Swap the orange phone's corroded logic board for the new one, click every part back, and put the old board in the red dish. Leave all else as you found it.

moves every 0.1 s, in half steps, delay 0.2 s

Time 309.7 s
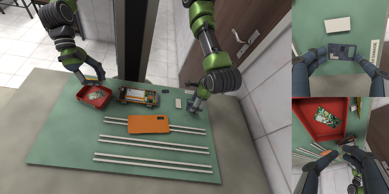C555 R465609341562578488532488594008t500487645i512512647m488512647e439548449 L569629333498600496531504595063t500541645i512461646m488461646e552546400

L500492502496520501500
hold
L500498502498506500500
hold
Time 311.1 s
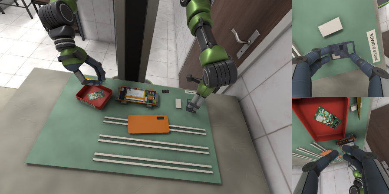C555 R465609341562578488532488594008t500487645i512512647m488512647e439548449 L569627333497600494556507583046t500532645i512468646m488469646e551547405

L498494502500548498500t500498500i500501500m500502500
L500492502502548498500t500496500i500503500m500504500
L500492502501548496500t500500501i500500501m500500501
L500494502501548496500t500497500i500503500m500503500
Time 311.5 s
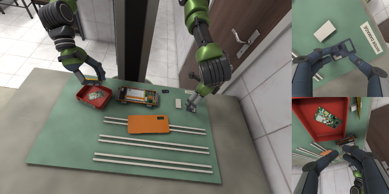C555 R465609341562578488532488594008t500487645i512512647m488512647e439548449 L568626333496600496576505565039t500528645i512472646m488472646e550548408

L498494502499548496500t500502500i500500501m500499500
L499494504500548498500
L498494502500548498500t500502500m500499500
L498494502502548498500
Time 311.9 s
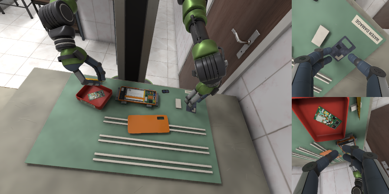C555 R465609341562578488532488594008t500487645i512512647m488512647e439548449 L568625333497600498591503542035t500526645i512473646m488474647e549548411

L498494502502548498500
L500494502500548498500
L500492502500548498500
L501494504500546498500
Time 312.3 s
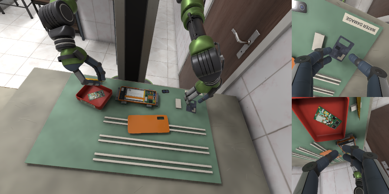C555 R465609341562578488532488594008t500487645i512512647m488512647e439548448 L568624334498600499599502516038t500528645i512473647m488473646e549549415

L498494502500542498500
L498496502500538498500
L500496502500530498500
L500496502500520498500
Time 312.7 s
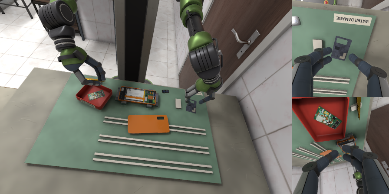C555 R465609341562578488532488594008t500487645i512512647m488512647e439548448 L568623334499600500599501489038t500528645i512473647m488473646e549549420

hold
L500498502500504500500
hold
hold
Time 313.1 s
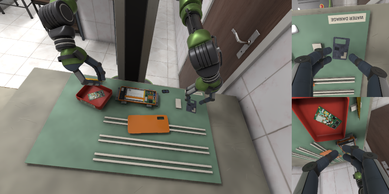C555 R465609341562578488532488594008t500487645i512512647m488512647e439548448 L568623334500600500597500476038t500528645i512473647m488473646e549549423

hold
L498506502
L498514502
L498526500500502500500
L500534500
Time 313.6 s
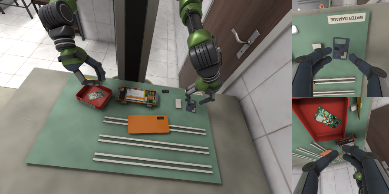C555 R465609341562578488532488594008t500487645i512512647m488512647e439548448 L568623334500600500597500475038t500528645i512473647m488473646e549549423

L500534500
L500526502
L500518502
L500512502
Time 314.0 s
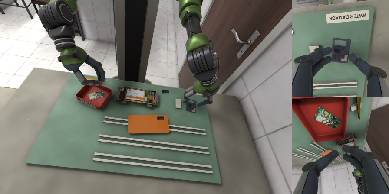C555 R465609341562578488532488594008t500487645i512512647m488512647e439548448 L568628334500600500597500474038t500528645i512473647m488473646e549549421

L500508502
hold
hold
hold
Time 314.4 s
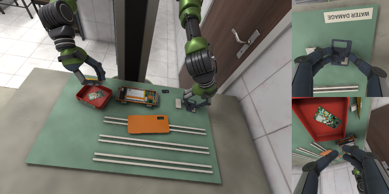C555 R465609341562578488532488594008t500487645i512512647m488512647e439548448 L568630334500600500597500474038t500528645i512473647m488473646e549549421

Lt500496500i500505500m500504500
Lm500505500
hold
Lt500496500i500506499m500505500
Lt500496500m500505500
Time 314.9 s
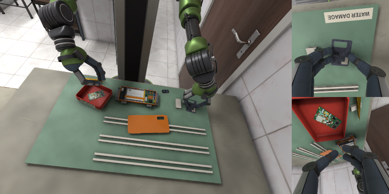C555 R465609341562578488532488594008t500487645i512512647m488512647e439548448 L568630334499600500597501474033t500525645i512473647m488476646e549549420

Lt500496500
Lt500501500i500505500m500501500
Lt500499499i500501500m500502499
Lt500495498i500503499m500505498
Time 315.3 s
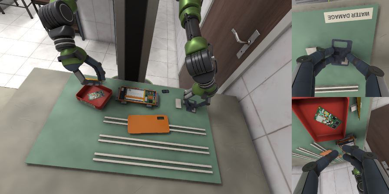C555 R465609341562578488532488594008t500487645i512512647m488512647e439548448 L568630334499600500597501474028t500523646i512477646m488478647e549549420

Li500504499
Lt500493499m500506499
Lt500492498i500505498m500507498
Lt500491498i500506498m500508498
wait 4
L500498502
L500494502
L500488502
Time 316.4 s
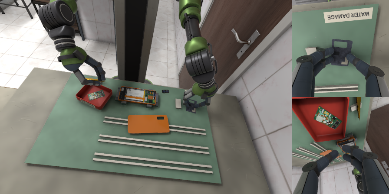C555 R465609341562578488532488594008t500487645i512512647m488512647e439548448 L568631334500600500597500474028t500523645i512477646m488477647e549549420

L498478502
L494462503
L487448505
L459452508500496498500
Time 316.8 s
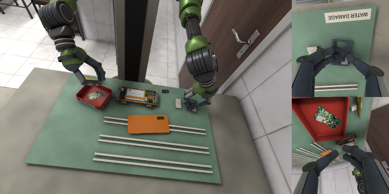C555 R465609340562578488532488594008t500487645i512512647m488512647e439548448 L568629333500600500597500475028t500523645i512477646m488477647e549549421

L429464510500492500500
L398478511500490500500
L382486512500488500500
L372490514500488500500
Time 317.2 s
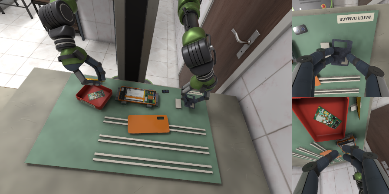C555 R465609341562578488532489594008t500487645i512512647m488512647e439548448 L561621334500600500597500477028t500523645i512477646m488477647e549550423

L371492516500488500500
L371494516500488502500
L373496516500488502500
L385496514500488502500
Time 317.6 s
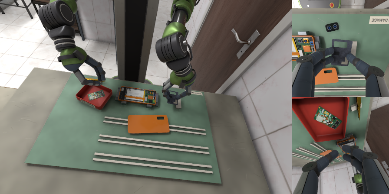C555 R465609340562578488532488594008t500487645i512512647m488512647e439548448 L540620336501600500599499483028t500523645i512477646m488477647e548549422

L401500513500490502500
L432510509500492502500
L461518507
hold
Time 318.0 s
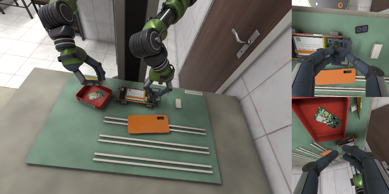C555 R465609341562578488532488594008t500487645i512512647m488512647e439548448 L524619338501600499599499489028t500523645i512477646m488477647e544549416

hold
L500502502
hold
hold
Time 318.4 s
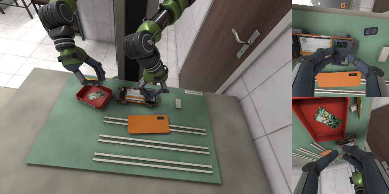C555 R465609341562578488532488594008t500487645i512512647m488512647e439548448 L519622339500600500600500491028t500523645i512477646m488477647e542549415

hold
L502504500
L502510500498498498500
L502512500
L500512502
L500510502498500500500
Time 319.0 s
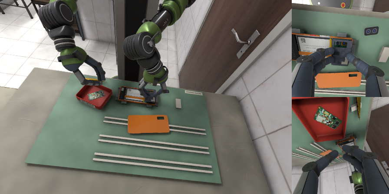C555 R465609341562578488532488594008t500487645i512512647m488512647e439548448 L519623339500600499600500492028t500523645i512477646m488477647e542549414

L500508502
L500506502
hold
hold
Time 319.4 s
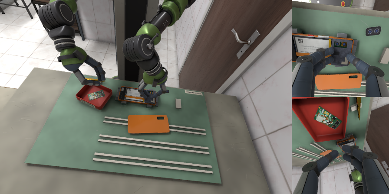C555 R465609341562578488532488594008t500487645i512512647m488512647e439548448 L519625339500600498600499492028t500523645i512477646m488477647e542549414

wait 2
Lt500494498i500504499m500506499
Lt500499500i500501500m500501500
Lt500503500i500498500m500498500
Lt500504500m500497500
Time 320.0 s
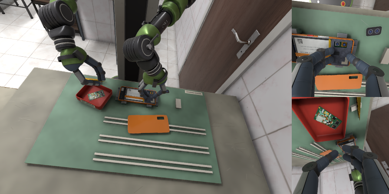C555 R465609341562578488532488594008t500487645i512512647m488512647e439548448 L519625339500600498600500492028t500523645i512477646m488477647e542549414

Li500497500
Lt500502500
Li500499500
hold
L500496502
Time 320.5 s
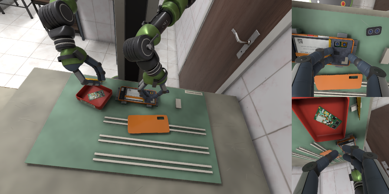C555 R465609341562578488532488594008t500487645i512512647m488512647e439548448 L519625339500600498600500492035t500527645i512475646m488475647e542549414

L500492502
L498486502501500504500
L496484503502500510500
L493486503502500520500
L488488502503500528500
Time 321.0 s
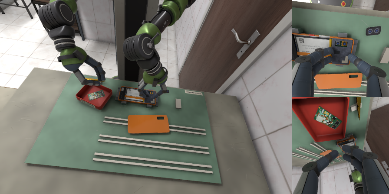C555 R465609341562578488532488594008t500487645i512512647m488512647e439548448 L518624339499600498600501492035t500527645i512475646m488475647e542549414

L484490503504500534500
L482490503504502534500
L486492503503502528500
L491496504502502520500
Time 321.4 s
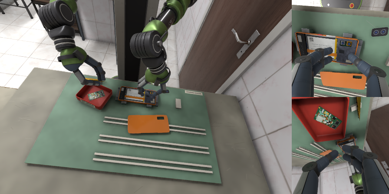C555 R465609341562577488532488594008t500487645i512512647m488512647e439548448 L516622339487599500599513492035t500527645i512475646m488475647e544549416

L494498501502500512500
hold
hold
L500498502
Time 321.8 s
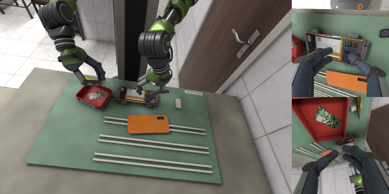C555 R465609341562578488532488594008t500487645i512512647m488512647e439548448 L514621339474596502596527491035t500527645i512475646m488475647e545549418

hold
hold
L501508504
L501516504
L505520503
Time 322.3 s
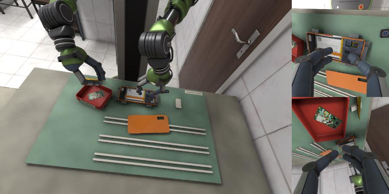C555 R465609341562578488532488594008t500487645i512512647m488512647e439548448 L514621339473596503596527492035t500527645i512475646m488475647e545549418

L507520503
L509520504
L509526506
L507530507
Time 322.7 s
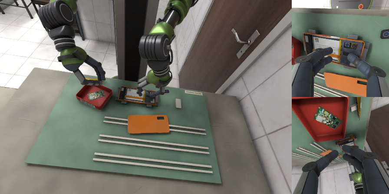C555 R465609341562578488532489594008t500487645i512512647m488512647e439548448 L515624339473596502596527492032t500524644i512475646m488475647e545549418

L503532507t500506503
L501530508t500509504
Lt500512505
Lt500514506
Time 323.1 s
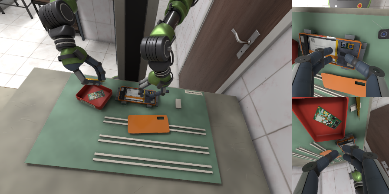C555 R466609341562578488532489594008t500487645i512512647m488512647e439548448 L516625339474597502596526492026t500518642i512475646m488475647e545549418

Lt500517506
Lt500519507
Lt500521507
L495522507t500531506i500493500m500493500
L495518507t500544503i500484500m500484500
L495510505t500548501
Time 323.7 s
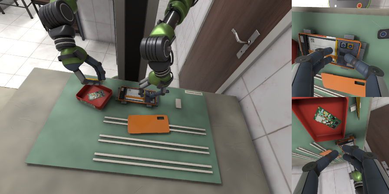C555 R465609341562577488532489594008t500487645i512512647m488512647e439548448 L516625339474597501596526492026t500518642i512475646m488475647e545549417

L496506503t500549499
L500502502t500548497
L502500502t500541495
L507494503
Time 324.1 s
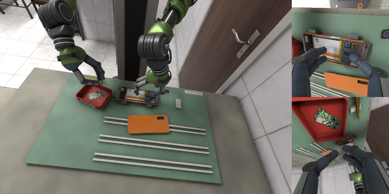C555 R465609341562577488532489594008t500487645i512512647m488512647e439548448 L514623339474597502596526492056t500534645i512460647m488460647e545549417

L511482502
L509476502500502502500
L503466495498504502500t500486502
L499472492498510500500t500473504
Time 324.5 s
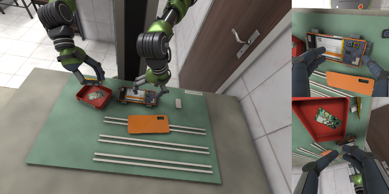C555 R465609340562577488532488594008t500487645i512512647m488512647e439548448 L514622339474596503596527492091t500567643i512459646m488459647e545549418

L498482488498518498500t500472504
L499492482495528497500
L501500475495536495500
L504502469493542493500
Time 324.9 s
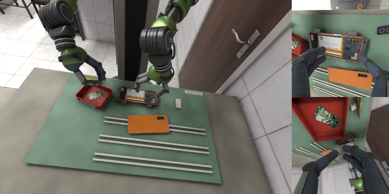C555 R466609341562578488532489594008t500487645i512512647m488512647e439548448 L514618338473596503595527487074t500550645i512459646m488459647e545549418

L506504466493546493500
L505502464493546493500
L503502465493546493500
L504502467493546493500
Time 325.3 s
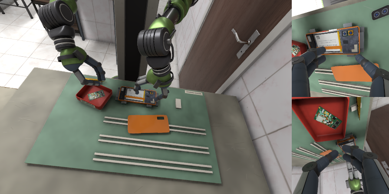C555 R465609340562578488532488594008t500487645i512512647m488512647e439548448 L515618333477597506591523466067t500543646i512459646m488459647e544549415

L504502467493546493500
L503502465493546493500
L503502465493546493500
L503502465493546493500
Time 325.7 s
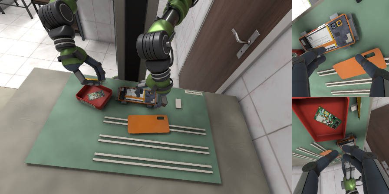C555 R465609341562578488532488594008t500487645i512512647m488512647e439548449 L515618327483598508579518442067t500543646i512459646m488459647e543548412

L504504467493546495500
L504504467493546495500
L504502467493546495500
L503502465491546494500
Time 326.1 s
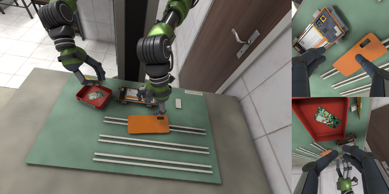C555 R465609340562578488532488594008t500487645i512512647m488512647e439548449 L516619321488599508562513423067t500543646i512459646m488459647e542548410

L503502465491544494500
L504502467493544493500
L504502467493546493500
L502502467493544495500
